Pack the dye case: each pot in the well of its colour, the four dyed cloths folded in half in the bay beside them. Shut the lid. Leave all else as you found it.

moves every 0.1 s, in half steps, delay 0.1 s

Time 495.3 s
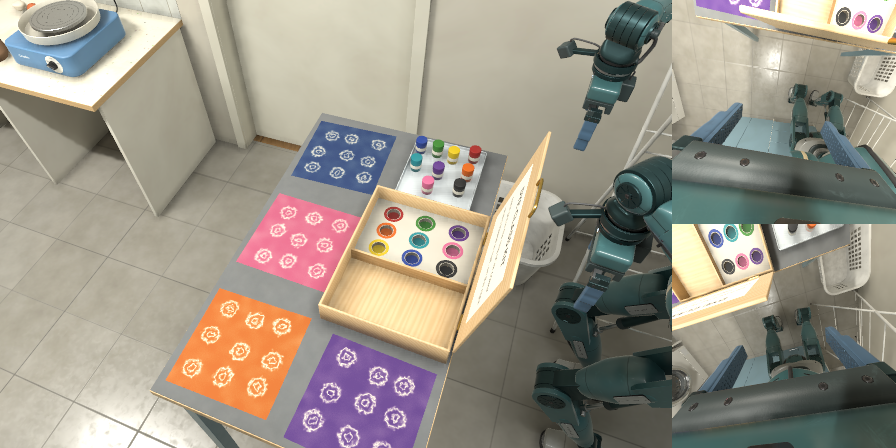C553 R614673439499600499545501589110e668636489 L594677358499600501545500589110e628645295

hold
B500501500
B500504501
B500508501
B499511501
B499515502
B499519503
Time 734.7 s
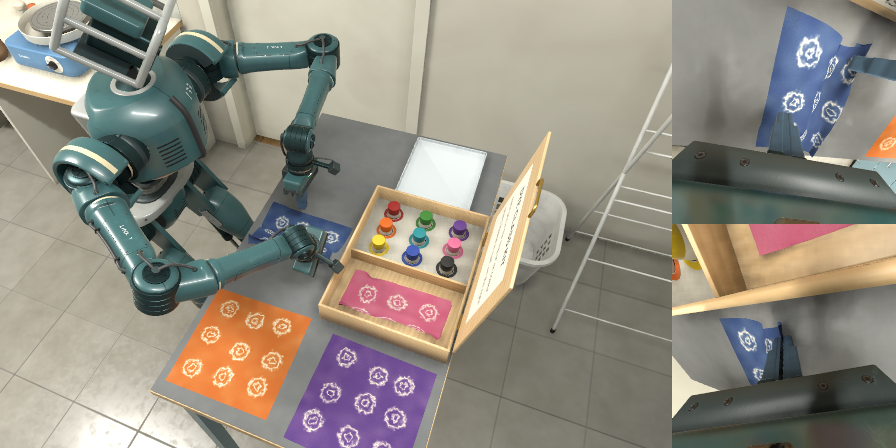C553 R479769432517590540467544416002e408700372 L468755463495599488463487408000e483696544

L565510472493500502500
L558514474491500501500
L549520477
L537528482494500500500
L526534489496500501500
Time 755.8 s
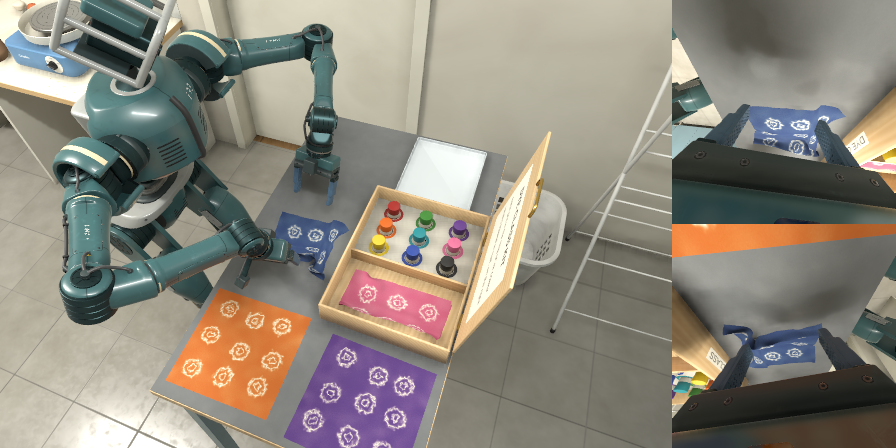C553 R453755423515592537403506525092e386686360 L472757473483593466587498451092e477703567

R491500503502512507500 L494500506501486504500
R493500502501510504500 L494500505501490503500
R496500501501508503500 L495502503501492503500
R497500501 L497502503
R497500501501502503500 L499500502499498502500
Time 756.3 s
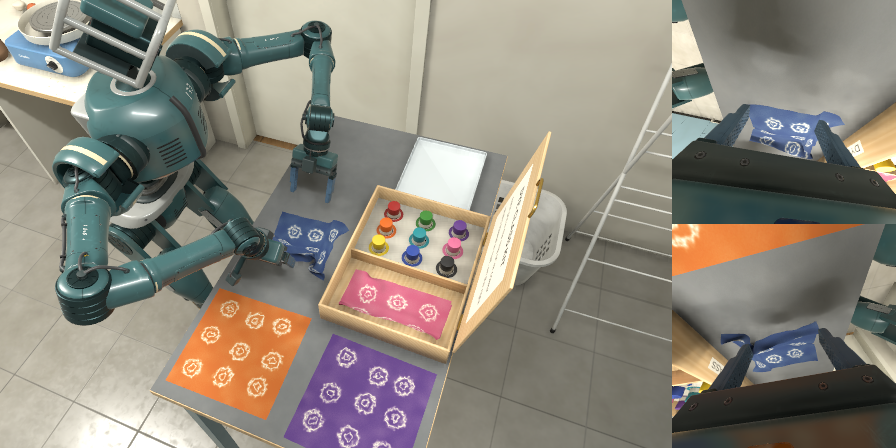C553 R451755424515592537407501536092e385685360 L471758475483592465592502461092e477702569

L499500502
L500500500500498500500
hold
hold
hold
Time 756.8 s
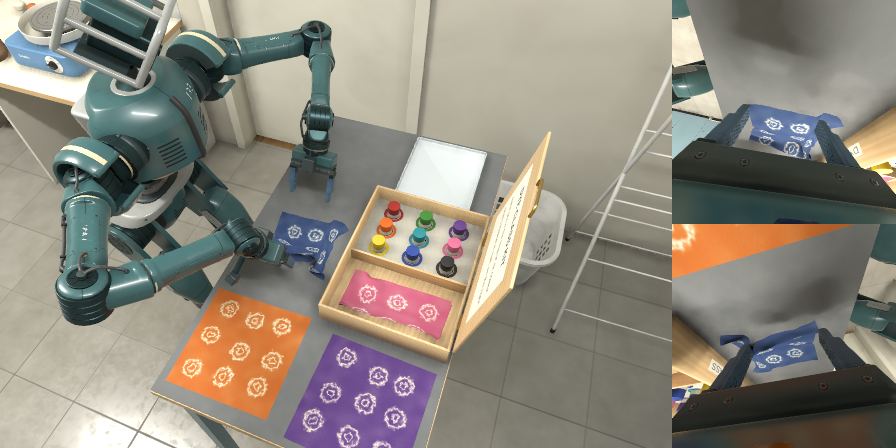C553 R451755424514592537407500536092e385685360 L471758475483592464593502463092e476702570

hold
hold
R498500499
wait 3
R501500503498500499470 L499502497500500500476
R504502508 L496502492498500499500
R506506514498498499500 L494504486496498501500
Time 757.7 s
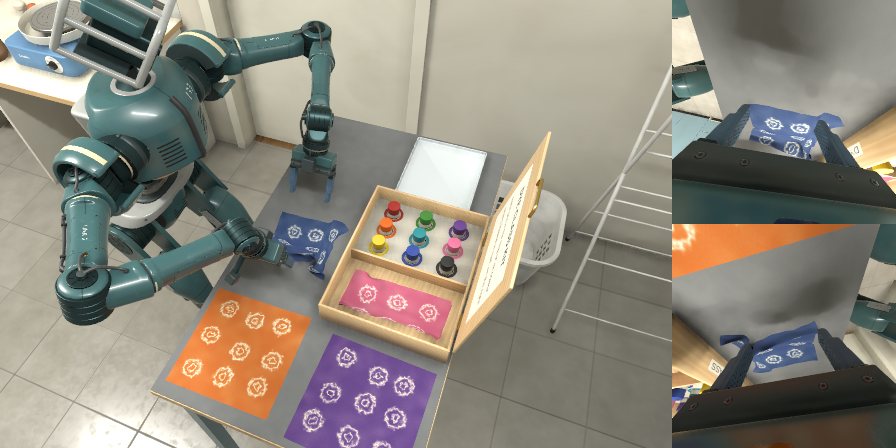C553 R451756424514592536407500536086e385685360 L470758474483592464593502463086e476702570

R509510519497496501500e530494511 L492506479496498501500
R513512525495496503500e541488517 L490508472496496501500
R516514528493494502500 L487510469493496502500
R516518530493494502500 L487514467491496501500
R514522529496494501500 L487516467491496501500
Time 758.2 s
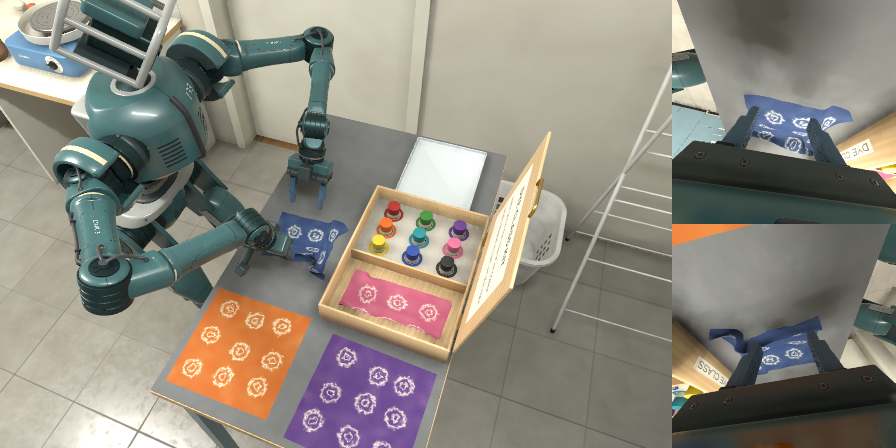C553 R454759430512594533405500532062e393684364 L468760468483590459594501465068e478704566

R511526524496496501500 L489520474494496500500
R509528519 L491524481496496501500
R507526513497498501500 L495526488
R504526508 L496524492
R501522504500500500500 L497520495
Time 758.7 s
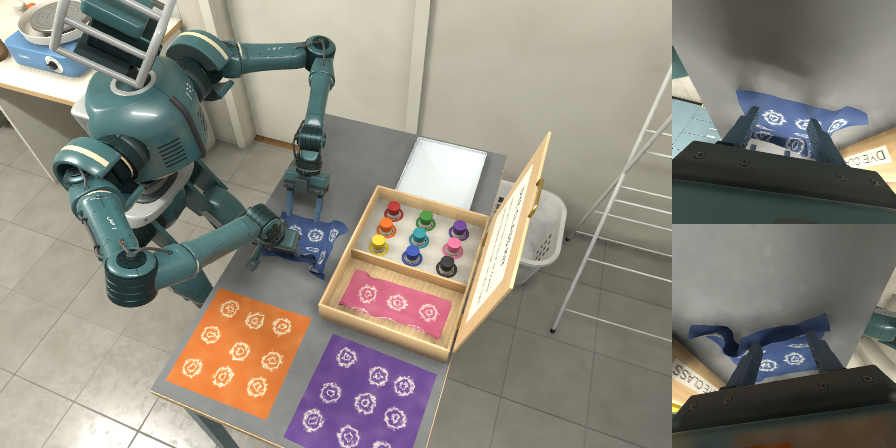C553 R456766436510595530404500529062e402686368 L466766462484588455595501468068e478709562

R501516503 L499516497
R500510500 L500510500
R500508500 L500506500
hold
hold
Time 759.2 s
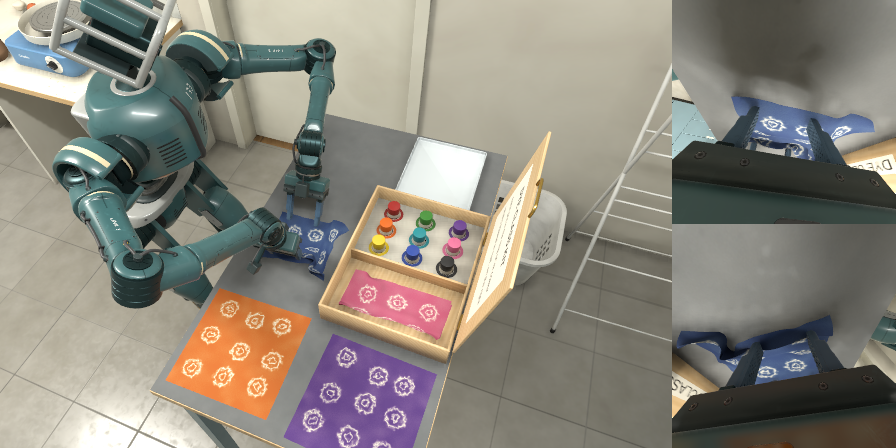C553 R456769436510595530405500530062e404688369 L465769461484588455595500468068e478711561

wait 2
L500502500500500500500
R498504499 L500506500
R499512497 L500510500
R499518496 L500514500
R498520493
L500516500
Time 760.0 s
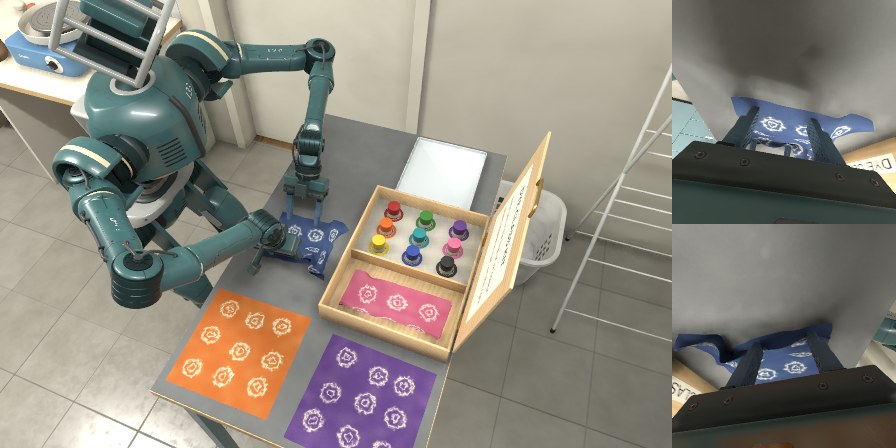C553 R456770436510595530405501530062e404689369 L465769461485587454595499468067e478711561

hold
R498518493
R498516493
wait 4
L500514500
hold
L500516500
hold
hold
hold
L499516502
L501516503
L502516507
L503516509
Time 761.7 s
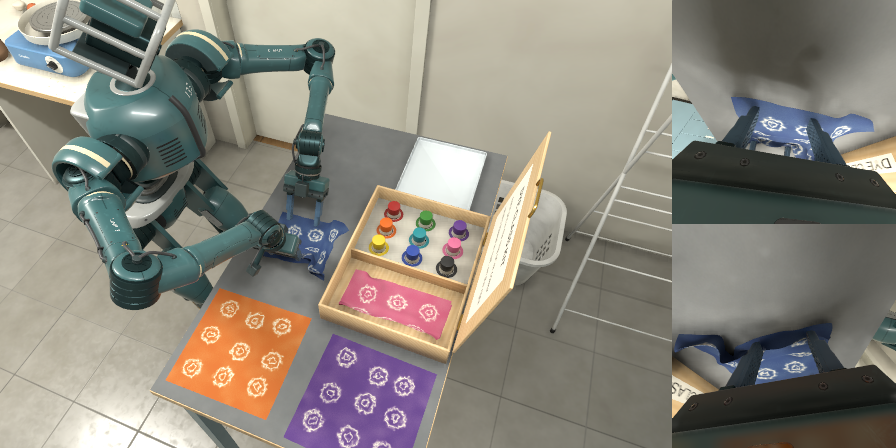C553 R456770436510594531405501530062e403689368 L465769461485587453595499468067e478711561

L504516514
L507518519
L506518521
L506518521
L508518521
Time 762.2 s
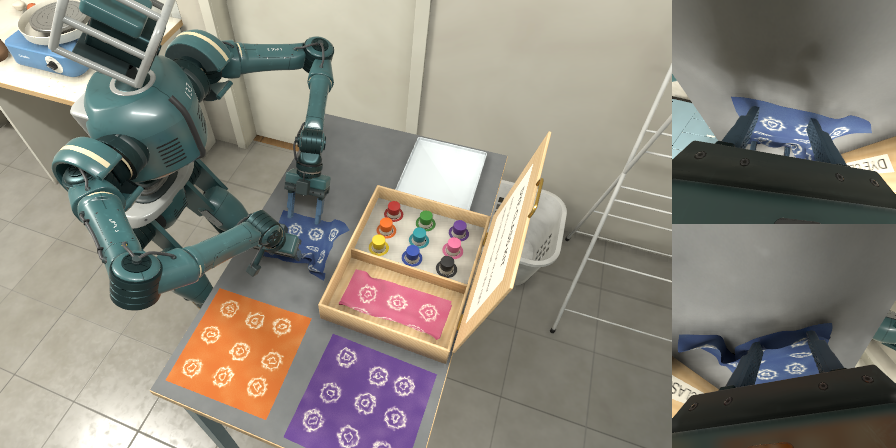C553 R456770436511594532405501530062e403689368 L466769463485587452595499468068e477711564

L507518523
L507518523
L507518523
L507518523
L506518521
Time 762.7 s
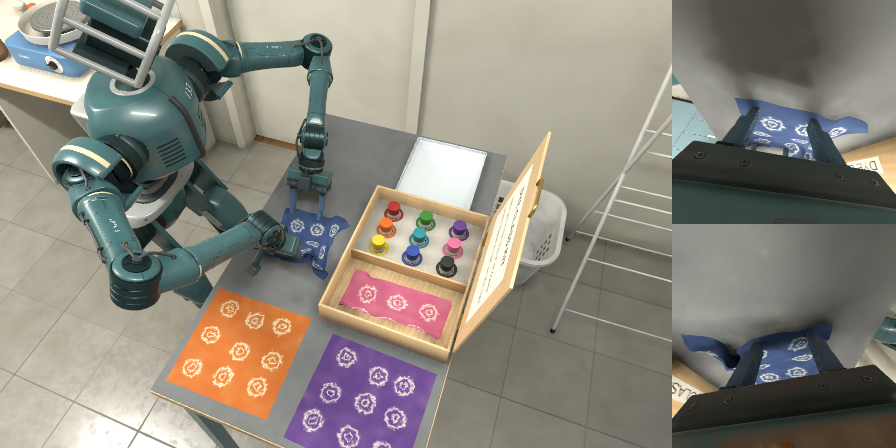C553 R456770436511594532405501530062e403689368 L467769467485587452595499468068e476711568

L508518521
L507518523
L507518523
L507518523
L507518523
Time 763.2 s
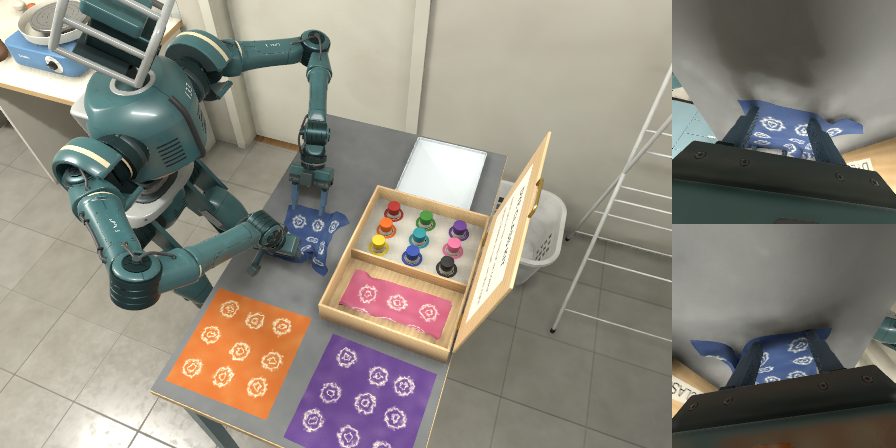C553 R456770436510594532405501530062e403689368 L469769470485587452595499468068e475710571

L507518523
L506518523
L507518523
L506518523
L506518521
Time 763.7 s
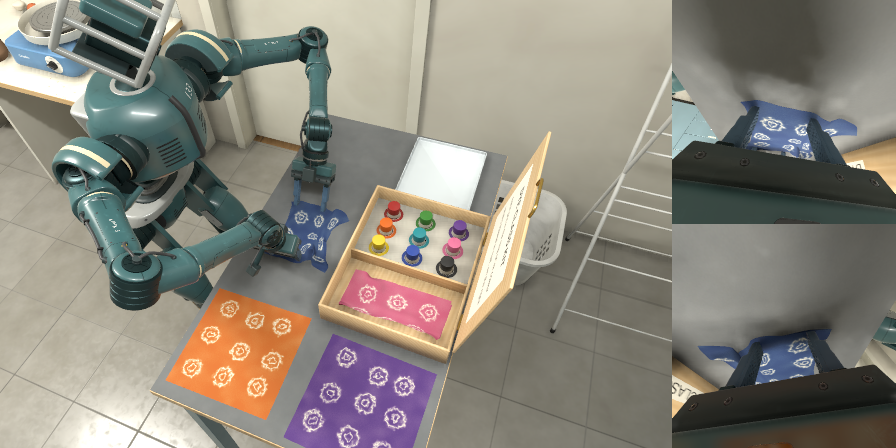C553 R456770436511594532405501530062e403689368 L470769474485586452595499468068e473710575

L506518521
L505518518
L504518514
L503518511
L503518511
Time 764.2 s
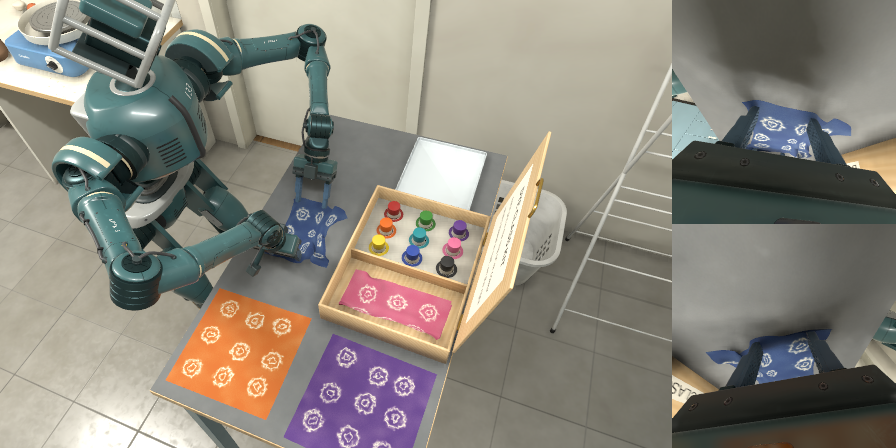C553 R456770436511594532405501530062e403689368 L471769476484586452595499467068e472709577

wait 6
L503518511
L504518514
L503518516
L505518516
L505518516
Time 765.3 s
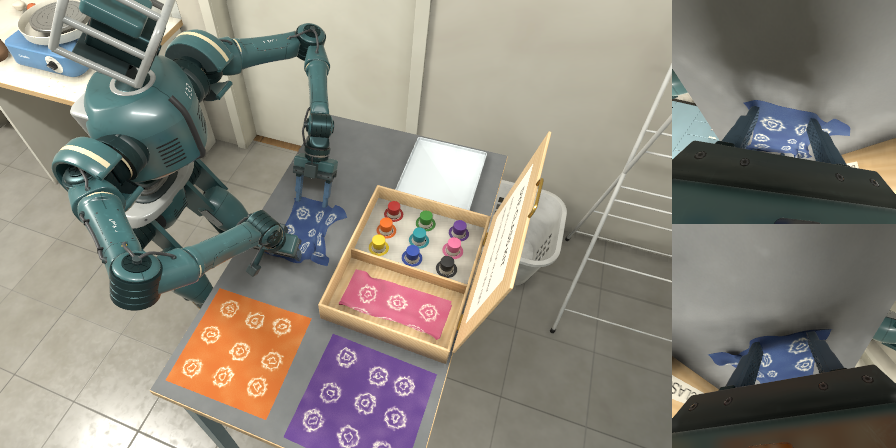C553 R456770436511594532405501530062e403689368 L471769477485587452595499468068e471709578

L505518516
L505518516
L505518516
R498518493 L505518516
L505518516
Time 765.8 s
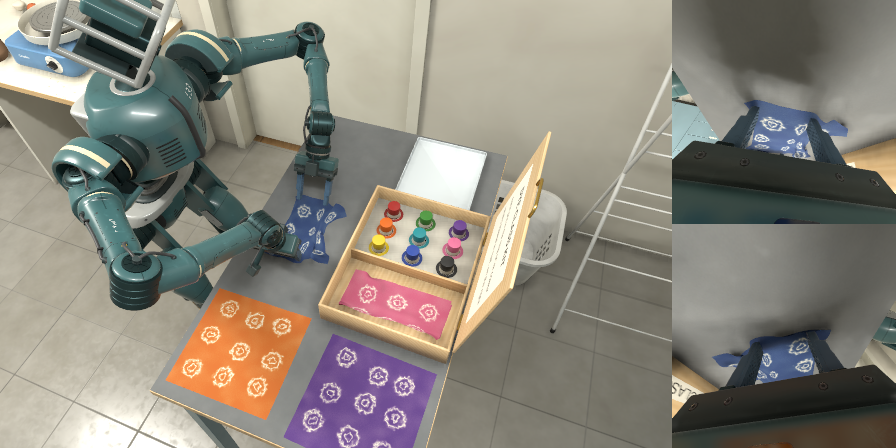C553 R456770436511594532405501530062e403689368 L471769479484586452595499467068e471709579

L505518516
L505518516
L505518516
L505518516
L505518516
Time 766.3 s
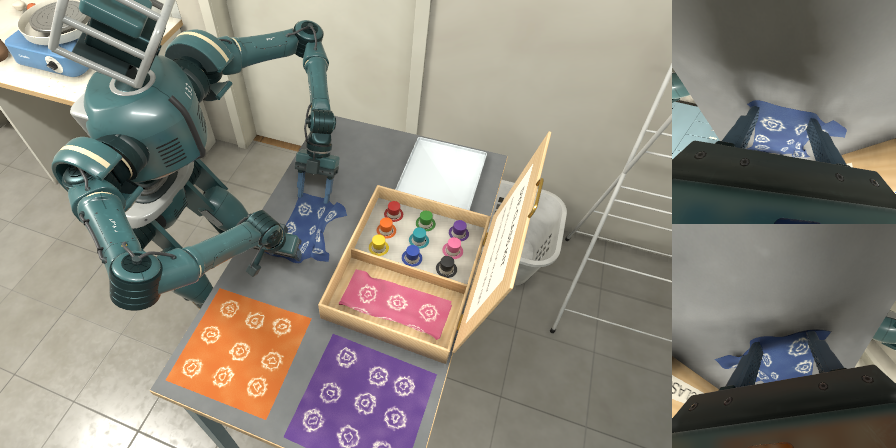C553 R456770436511594532405501530062e403689368 L472769481484586452595499467068e470709581

L505518516
L505518516
L505518516
L505518518
L505518518
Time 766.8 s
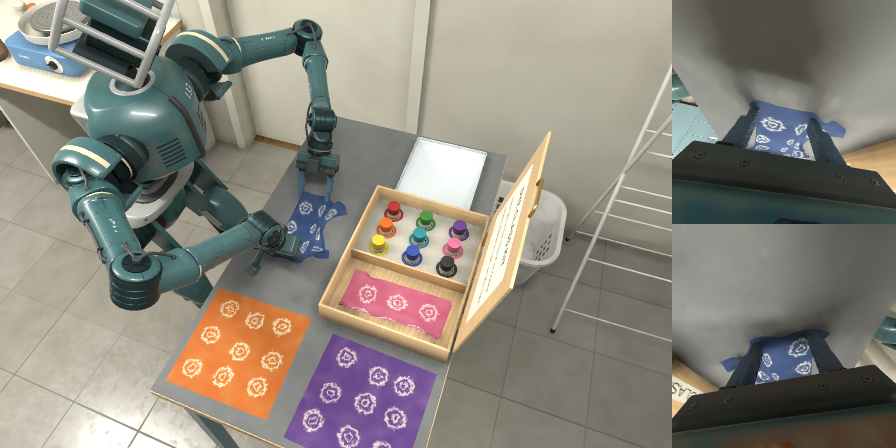C553 R456770436511594532405501530062e403689368 L473769482484586452595499467068e469708582

L505518516
hold
L504518514
hold
L505518512
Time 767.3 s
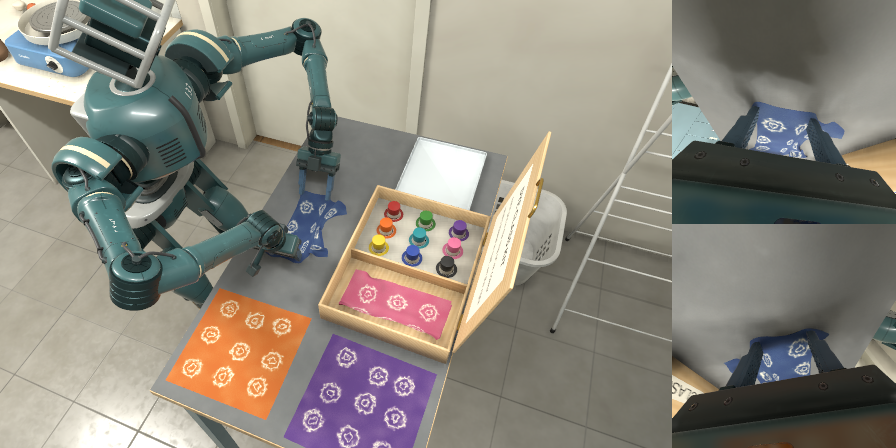C553 R456770436511594532405501530062e403689368 L473769484484586452595499467068e468708583

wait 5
R500514494
R499512496
R501508498
R501502498
R501494498
R503488499
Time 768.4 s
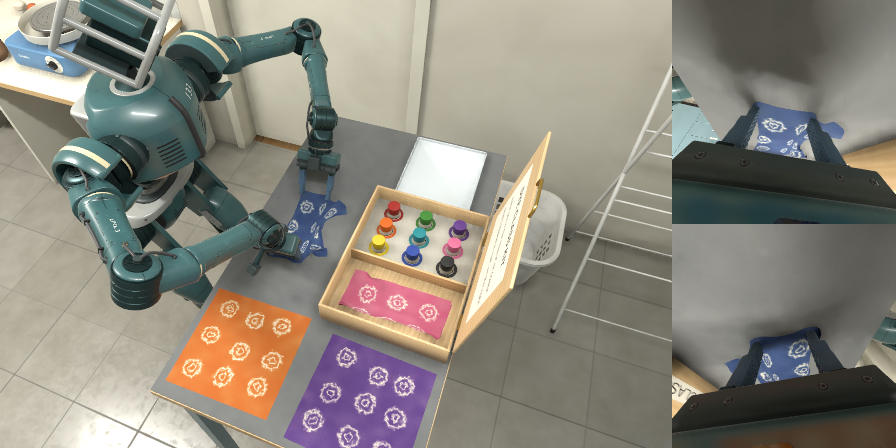C553 R456770436510595531405500530062e404689369 L473769484484586452594499467068e468708583

R502488501
R502494501 L503516509
R502494501
R502492501500498500500
R502488501498490499500
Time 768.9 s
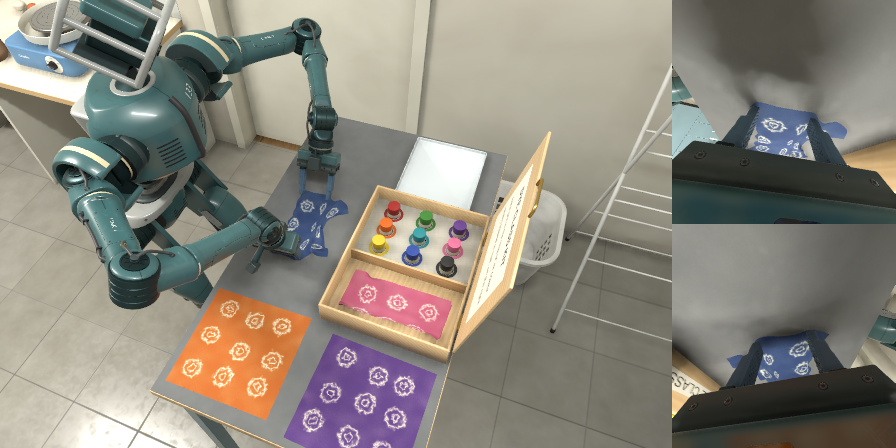C553 R456767436510595530405500530062e403687368 L473769484484587453594499467068e468708583

R502486501496482499500
R502484501495474496500
R502484501495468496500
R504484499495466496500
R506484500495466496464
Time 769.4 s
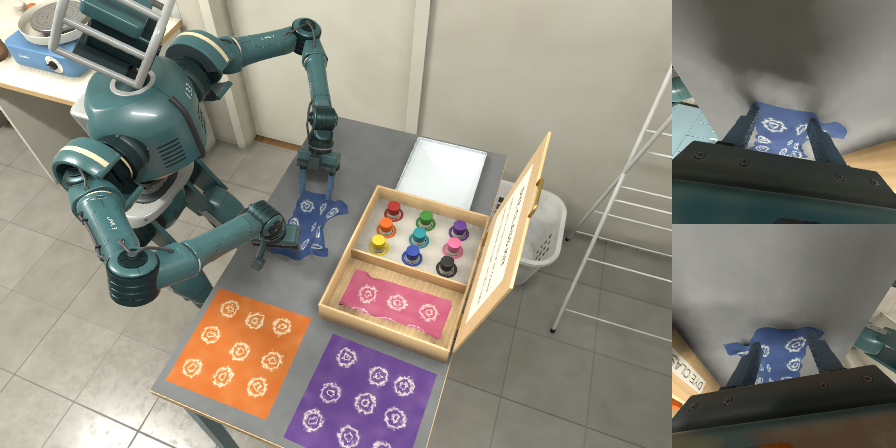C553 R456763436507596529401504511062e404686369 L473769484485587453594499467068e468708583

R508484502495466496500
R512486502493468496500
R514490502493468496500
R516494503494466498500e522492517
R518496502494466498500
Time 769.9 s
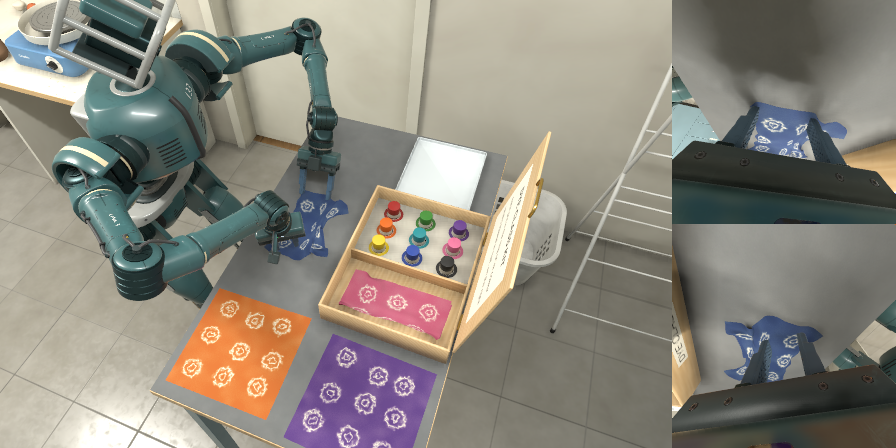C553 R458759436503597524402508480032e407685371 L473769484484587453594499467068e468708583

R518496502495466496500
R518500503495466496500
R520502502493468496500
R520504504493468496500
R520504502495468496500
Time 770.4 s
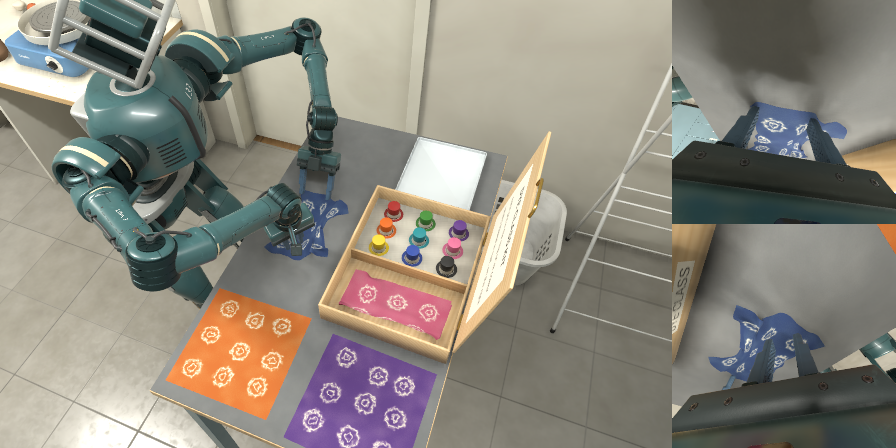C553 R463758437499598519414509450026e412684376 L473769484484587453594499467068e468708583

R520504502495466496500
R520504502493466496500
R518504503493468496500
R520504502495468496500
R520504502495466496500
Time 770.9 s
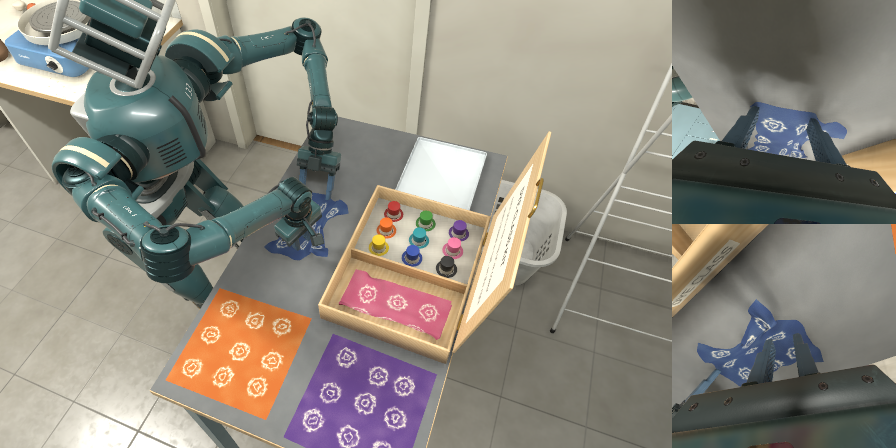C553 R468759437498599513434508425026e417685380 L473769484485587453594499467068e468708583

R520504502495466496500
R520504502493468496500
R520504502493468496500
R520504502495468496500e514496517
R520502502495468496500
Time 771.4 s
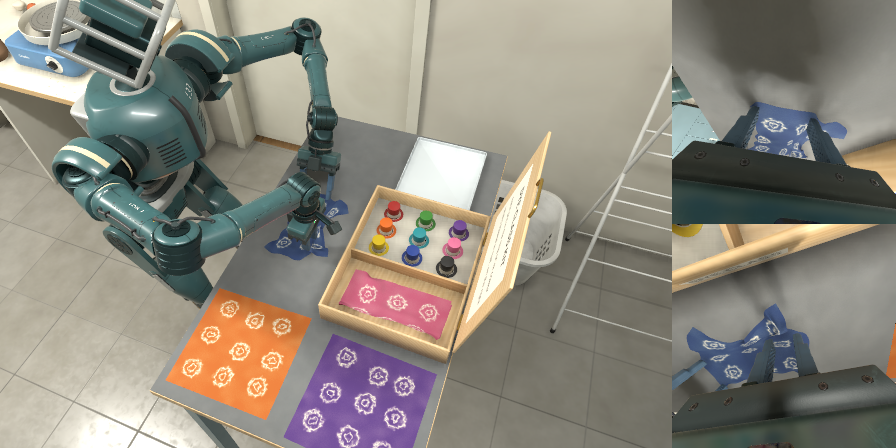C553 R473760438498600506461505408026e421686385 L473769484485587453594499467068e468708583

R518502503495472496500
R516502503495476496500
R514502502497478497500
R512502502496482499500
R510504501496486499500
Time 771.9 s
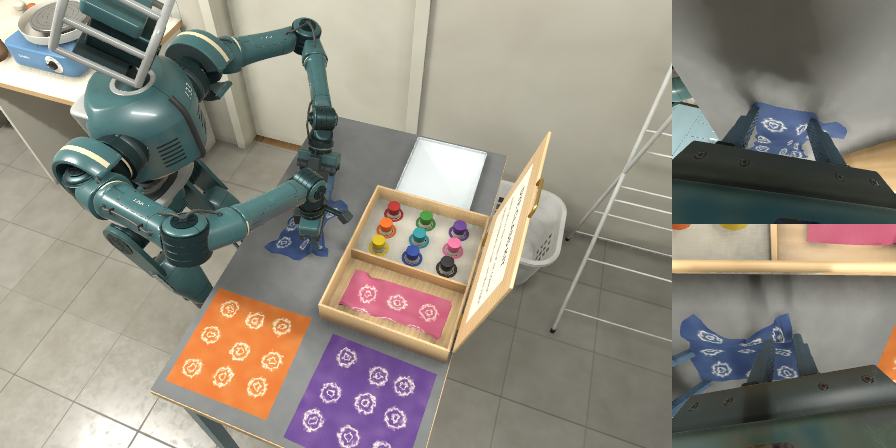C553 R477760439501600502486502401026e424686388 L473769484484587453594499467068e468708583

R508504500498488499500
R506502500
R504500501500496500500
hold
hold
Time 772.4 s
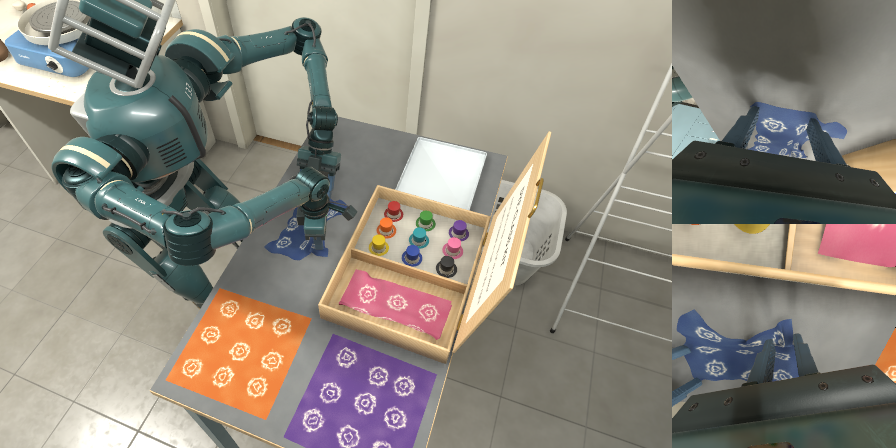C553 R479760439501600500495500400026e425686389 L473769484484587453594499467068e468708583

hold
hold
hold
R504502499
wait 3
R501506503
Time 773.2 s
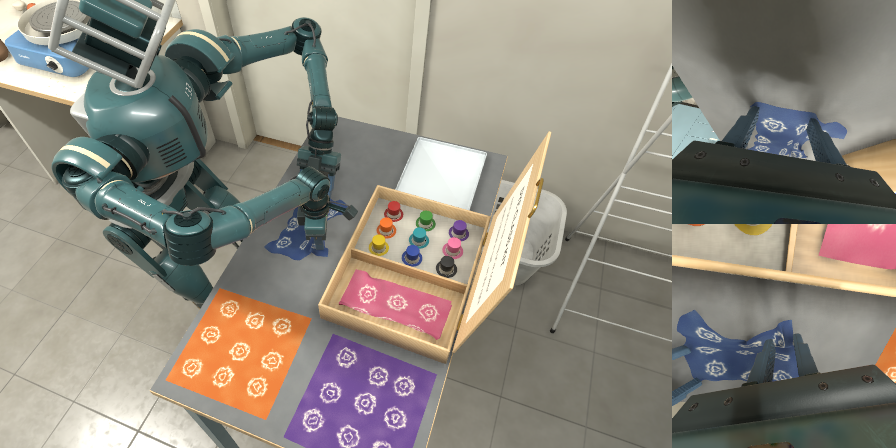C553 R479760439501600500495500400026e425686390 L473769484484587453594499467068e468708583

R501512503
R502520501
R502526501
R501526503
R501520503
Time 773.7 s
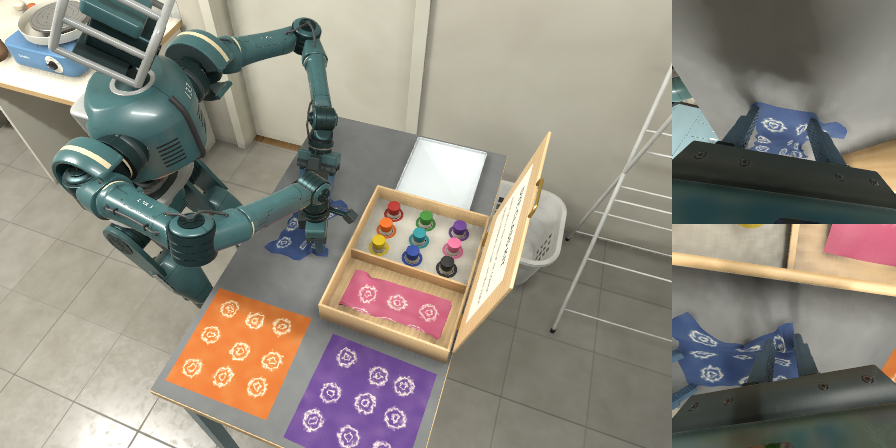C553 R479765439501600500495500400026e425689390 L473769484484587453594499467068e468708583

R501514503
R502510501
R502506501
hold
hold
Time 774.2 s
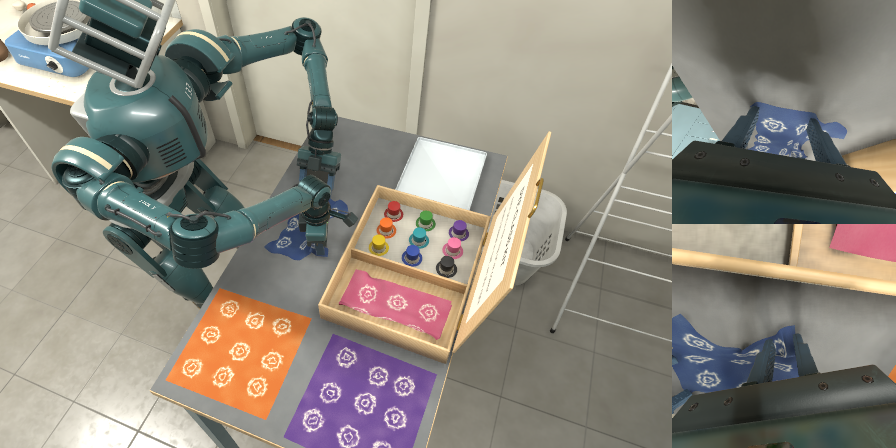C553 R479768439501600500495500400026e426690390 L473769484484587453594499467068e468708583

R502500501500500500489
hold
hold
hold
R502502501500500500493
hold
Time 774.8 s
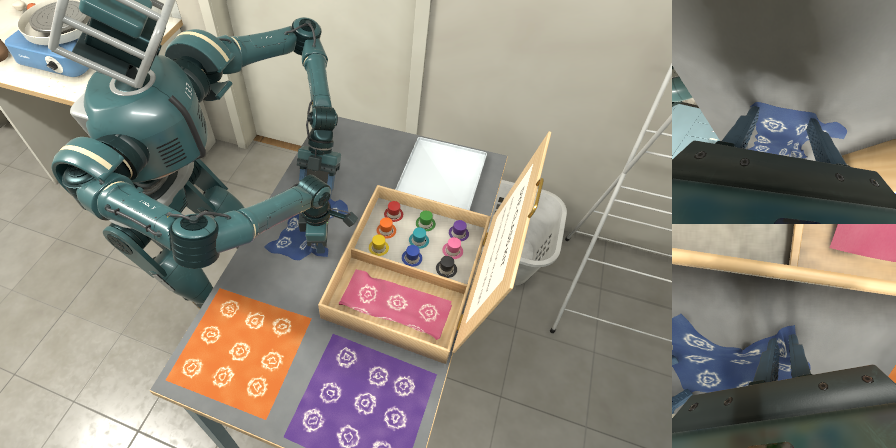C553 R479768439501600500495500400015e426690390 L473769484484587453594499467068e468708583

hold
hold
R500500500500500500493
hold
hold
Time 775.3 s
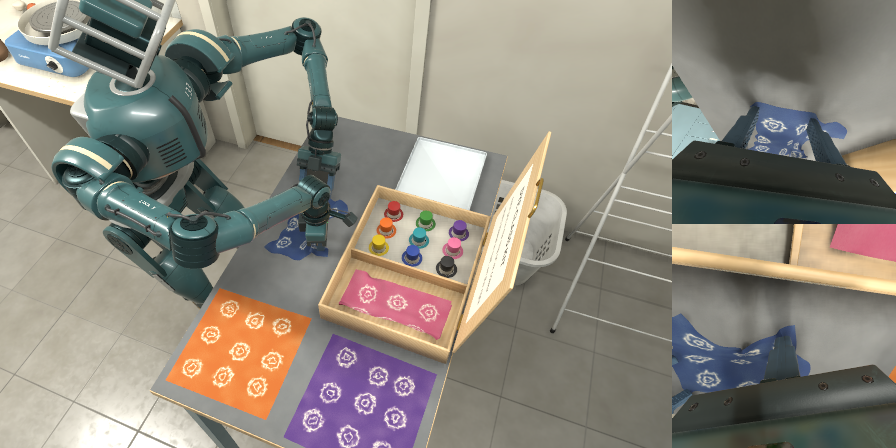C553 R479768439502600500495501400000e426690390 L473769484484587453594499467068e468708583

hold
hold
R502502501
hold
hold
hold
R502500501500500500522
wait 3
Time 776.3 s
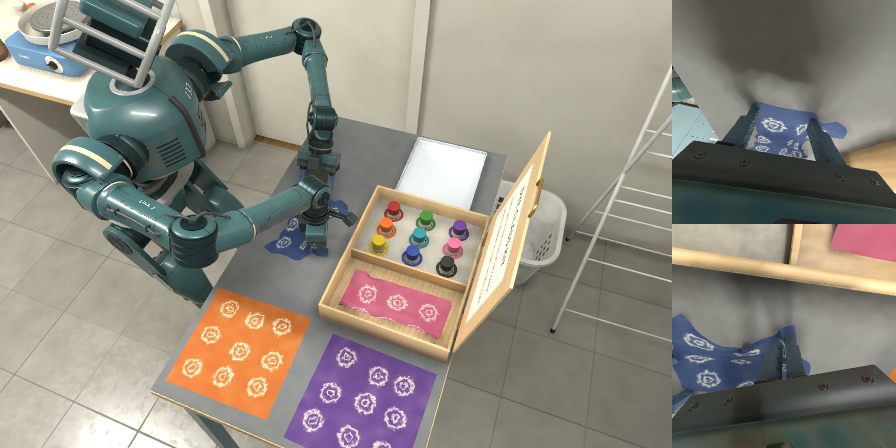C553 R479767439502600500495501400012e426690390 L473769484484587453594499467068e468708583

hold
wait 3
R502506501
R502510501
R500514500
R502516501
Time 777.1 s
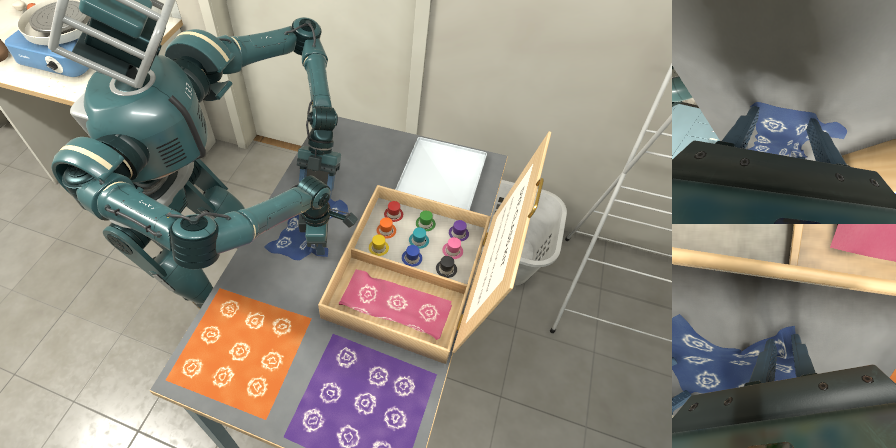C553 R479768439502600500495501400022e426691390 L473769484484587453594499467068e468708583

R502512501
hold
R500502500
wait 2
R502502501
R502504501
R502508501
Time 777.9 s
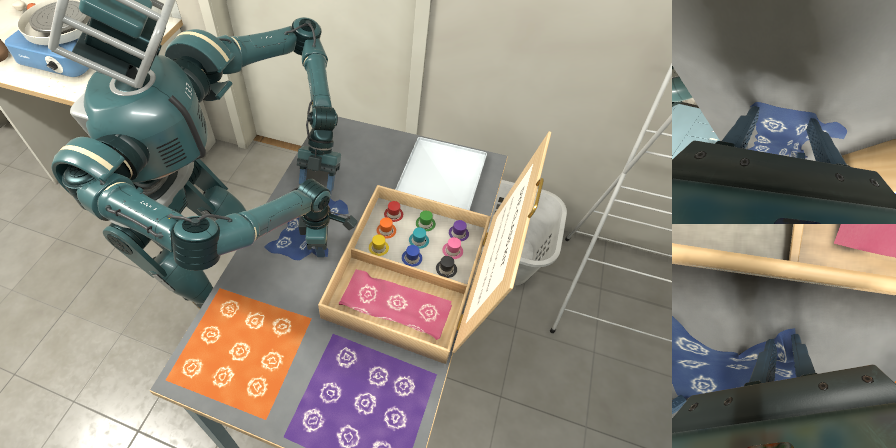C553 R479771439502600501495501400022e426692390 L473769484485587453594499467068e468708583

R502508501
R502510501
R502508501
hold
hold
R502506501
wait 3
R502506501500500500495
hold
hold
R502508501
